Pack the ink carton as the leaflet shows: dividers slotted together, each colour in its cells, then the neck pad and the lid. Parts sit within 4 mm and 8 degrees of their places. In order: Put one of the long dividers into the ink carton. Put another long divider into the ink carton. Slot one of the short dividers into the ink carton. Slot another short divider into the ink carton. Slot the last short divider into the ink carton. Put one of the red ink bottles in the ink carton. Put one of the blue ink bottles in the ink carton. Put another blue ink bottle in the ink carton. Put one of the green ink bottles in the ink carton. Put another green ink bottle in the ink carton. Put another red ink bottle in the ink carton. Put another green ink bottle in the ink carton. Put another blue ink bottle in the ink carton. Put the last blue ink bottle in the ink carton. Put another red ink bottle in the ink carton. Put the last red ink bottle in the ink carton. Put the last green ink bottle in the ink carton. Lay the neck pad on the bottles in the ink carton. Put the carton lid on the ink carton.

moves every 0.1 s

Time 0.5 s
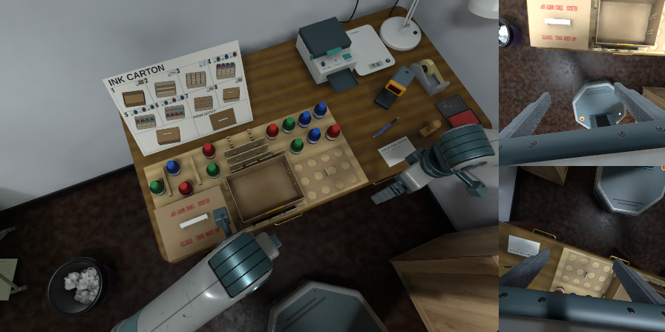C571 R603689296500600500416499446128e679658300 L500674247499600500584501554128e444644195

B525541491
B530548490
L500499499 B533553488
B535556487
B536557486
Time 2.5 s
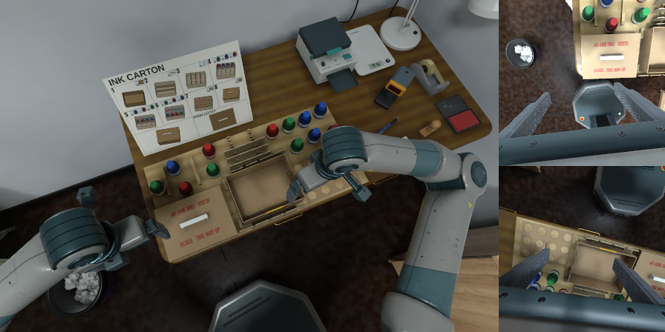C571 R549689295500600500411500454128e625658292 L442675256500600500589500546128e381644210

R497501497500505500494e500496501 L488499492e489492485
R494503496500510500484e500491501 L475499485e479480468
R490506493500516500500e500485501 L458499475e469471448
R488507491500520500490e499481501 L449499469e466468435
R487508491500523500500e498480502 L443499465e468467427
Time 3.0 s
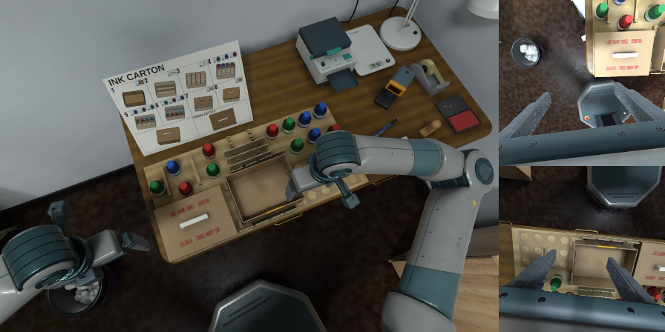C571 R546692294500600500404500471102e625654292 L428675248500600500589500546128e372636196

R487509491500524500490e496484503 L441499464e472473425
R487509492500524500500 L441499464e477485430
R487509492500523500490 L442499465
R487509492500523500500 L441499465
R487510492500524501490 L441500465
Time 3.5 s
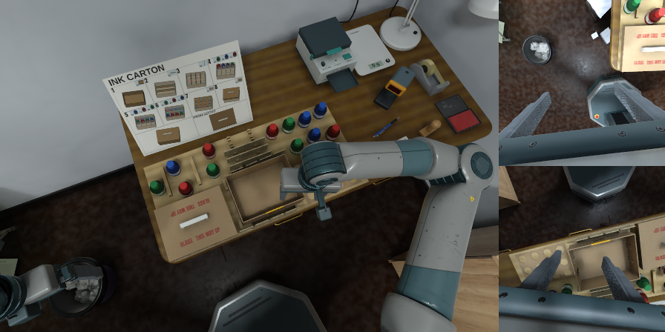C571 R540696291501600499400501506072e622650294 L403675234500600500589500546128e362631166

R487510491501524501500 L442499465
R487509491501524500490 L445499466
R487509491500523500500 L453499471
R487509492500524500489 L463500477
R488510492500524500500 L478500486
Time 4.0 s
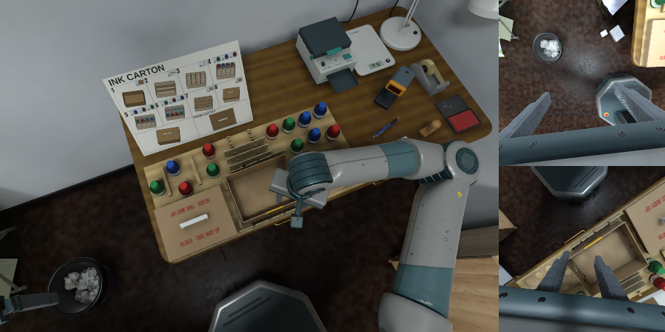C571 R534700287501600500409500540051e617652297 L383675221501600500589499546128e359636146

R488510492500524500487
R488511492500523501500
R488511492500523501482e487504505
R488512492500524500500e487503505 Le501496502
R488513491500524500489
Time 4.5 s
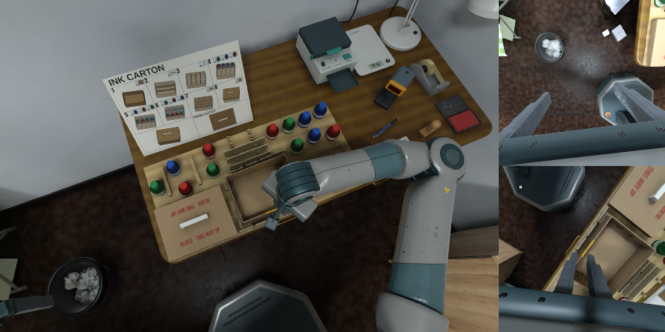C571 R529705284501600500428500570009e611654299 L381675221500600500589500546128e359636144

R487515491500524500500
R488517492500524501500
R488522492500523501500
R488526492500522500500
R491530493500518500500
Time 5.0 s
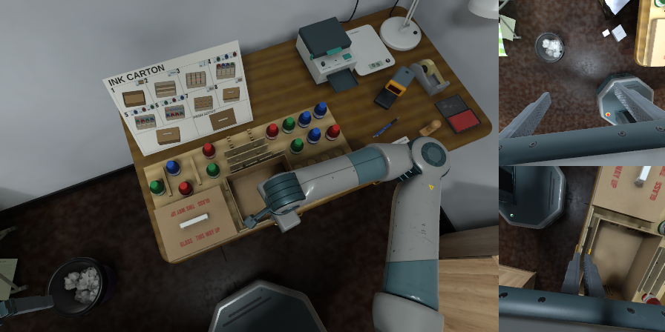C571 R523714281501600500456500590008e605658301 L381675221500600500589500546128e359636144

R494529496500512500500
R498521498
hold
hold
hold
hold
